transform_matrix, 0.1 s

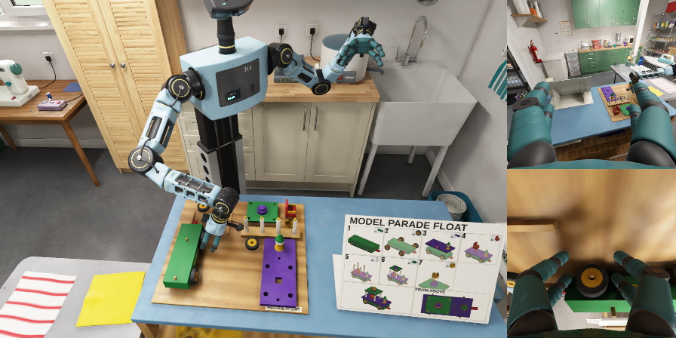R 394 -358 32, -25 -27 -93, 74 -68 0, 61, tips 19 -39 131, 19 38 131, -19 39 131, -19 -38 131. L 402 338 501, 60 -79 -17, -80 -59 -7, 112, tips 19 66 131, 19 -66 131, -19 -66 131, -19 66 131. Base. Camera 1043 -600 945, -62 43 -66, 60 80 -4
right matrix: 0.626 0.737 -0.254 0.394 0.685 -0.676 -0.273 -0.358 -0.373 -0.003 -0.928 0.032; gripper: 0.061; thumb: 0.019 -0.039 0.131; index: 0.019 0.038 0.131; middle: -0.019 0.039 0.131; ring: -0.019 -0.038 0.131
left matrix: 0.044 -0.802 0.595 0.402 -0.173 -0.593 -0.787 0.338 0.984 -0.069 -0.165 0.501; gripper: 0.112; thumb: 0.019 0.066 0.131; index: 0.019 -0.066 0.131; middle: -0.019 -0.066 0.131; ring: -0.019 0.066 0.131
base: 0.000 0.000 0.000

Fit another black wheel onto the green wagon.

right matrix: 0.626 0.737 -0.254 0.394 0.685 -0.676 -0.273 -0.358 -0.373 -0.003 -0.928 0.038; gripper: 0.062; index: 0.019 0.040 0.131; middle: -0.019 0.038 0.131
left matrix: 0.043 -0.802 0.595 0.402 -0.174 -0.593 -0.786 0.338 0.984 -0.070 -0.165 0.501
